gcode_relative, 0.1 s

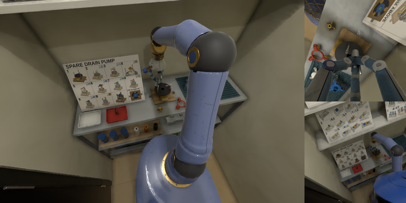R 524 14 170, 0 1 -100, 100 7 0, 1, tips 0 -8 146, 7 4 146, -8 5 146. Base. Head -11 55. Camera 11 138 675, 57 -11 -82, -18 -98 0

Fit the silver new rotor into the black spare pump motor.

G91 G1 X2.1 Y-14.2 Z-5.5 A-0.2 B0.1 C-0.5 S0.0
